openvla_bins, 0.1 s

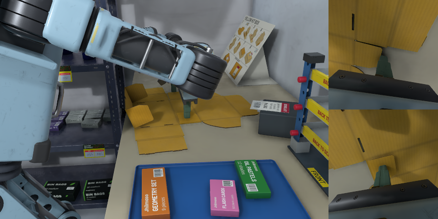R 80 17 1043, 3 84 54, -13 -53 84, 0. L 42 -88 1295, 4 92 40, -15 -39 91, 0. Base. Camera 454, -5 -92 -40

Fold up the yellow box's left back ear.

128 128 128 128 128 128 1 128 124 125 128 128 128 1 128 128 128
